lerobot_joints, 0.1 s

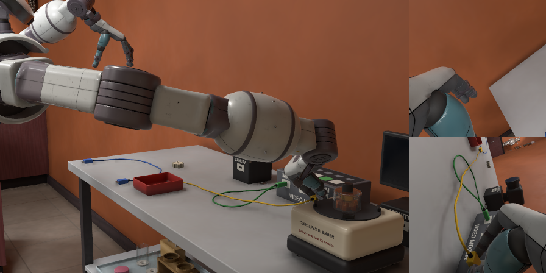R joints 126 91 -112 71 152 -57 -137, 639 -775 62, 63 -9 -77, 20 98 5, 7, tips 21 38 153, 24 74 155, 9 56 78. L joints 125 53 -63 124 76 -98 52, 632 171 377, 3 9 -100, -98 21 -1, 119, tips 22 14 152, 30 -130 154, 6 -130 154. Torso joints 402. Base. Camera -452 -1498 462, 67 71 -19, 73 -69 0
{"right_j1.pos": 125.9, "right_j2.pos": 91.2, "right_j3.pos": -111.8, "right_j4.pos": 71.4, "right_j5.pos": 152.1, "right_j6.pos": -57.2, "right_j7.pos": -137.0, "right_grip.pos": 6, "right_thumb_x.pos": 21.0, "right_thumb_y.pos": 37.9, "right_thumb_z.pos": 153.0, "right_index_x.pos": 23.7, "right_index_y.pos": 74.4, "right_index_z.pos": 155.3, "right_middle_x.pos": 8.9, "right_middle_y.pos": 56.0, "right_middle_z.pos": 78.3, "left_j1.pos": 125.4, "left_j2.pos": 52.9, "left_j3.pos": -62.7, "left_j4.pos": 123.7, "left_j5.pos": 75.8, "left_j6.pos": -98.1, "left_j7.pos": 52.3, "left_grip.pos": 100, "left_thumb_x.pos": 21.5, "left_thumb_y.pos": 13.6, "left_thumb_z.pos": 151.9, "left_index_x.pos": 29.9, "left_index_y.pos": -129.6, "left_index_z.pos": 153.6, "left_middle_x.pos": 5.8, "left_middle_y.pos": -130.1, "left_middle_z.pos": 154.5, "t1.pos": 401.6, "forward.pos": 0.0, "left.pos": 0.0, "turn_left.pos": 0.0}

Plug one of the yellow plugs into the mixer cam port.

{"right_j1.pos": 125.5, "right_j2.pos": 90.4, "right_j3.pos": -112.0, "right_j4.pos": 70.6, "right_j5.pos": 152.8, "right_j6.pos": -57.2, "right_j7.pos": -137.5, "right_grip.pos": 0, "right_thumb_x.pos": 25.4, "right_thumb_y.pos": 80.0, "right_thumb_z.pos": 133.9, "right_index_x.pos": 31.8, "right_index_y.pos": 32.9, "right_index_z.pos": 133.3, "right_middle_x.pos": 8.9, "right_middle_y.pos": 55.5, "right_middle_z.pos": 79.8, "left_j1.pos": 125.4, "left_j2.pos": 52.9, "left_j3.pos": -62.8, "left_j4.pos": 123.6, "left_j5.pos": 75.8, "left_j6.pos": -98.1, "left_j7.pos": 52.3, "left_grip.pos": 100, "left_thumb_x.pos": 21.5, "left_thumb_y.pos": 13.6, "left_thumb_z.pos": 151.9, "left_index_x.pos": 29.9, "left_index_y.pos": -129.6, "left_index_z.pos": 153.6, "left_middle_x.pos": 5.8, "left_middle_y.pos": -130.1, "left_middle_z.pos": 154.5, "t1.pos": 401.6, "forward.pos": 0.2, "left.pos": -0.1, "turn_left.pos": 0.0}
